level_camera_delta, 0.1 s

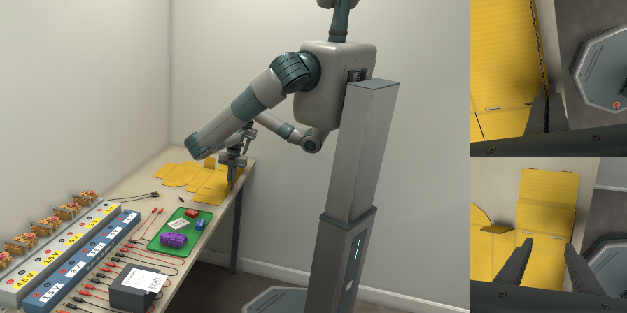R 61 754 1878, -20 98 6, 94 21 -28, 56. L 39 838 1674, -1 100 0, 96 1 -27, 3. Base. Camera 860, 3 38 93, 100 -7 0

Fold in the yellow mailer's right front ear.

R567499509499500497500 L500501500500500499498 B500500500
